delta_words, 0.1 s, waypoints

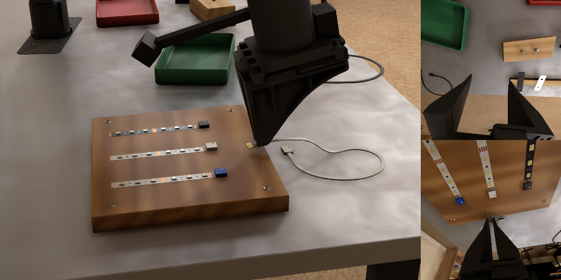R 43 296 590, 20 98 5, -15 -2 99, 9. L 57 225 1054, -1 100 -3, 3 3 100, 75. Camera 334, -1 46 89, 100 3 0

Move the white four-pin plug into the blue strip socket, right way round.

R left 7 near 23 tipnear 1 tipleft 3 close 9
